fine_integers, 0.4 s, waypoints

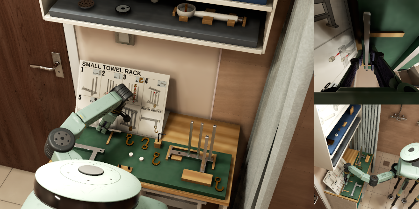R 793 231 52, 1 42 -91, -100 3 0, 18. Base. Camera -354 -265 1375, 71 15 -69, 22 -97 1
79319,23079,5205,-19467,20071,4367,1819,0,0,0

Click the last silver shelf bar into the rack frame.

79325,23093,5205,-19480,20079,4353,23,-11,-2,0
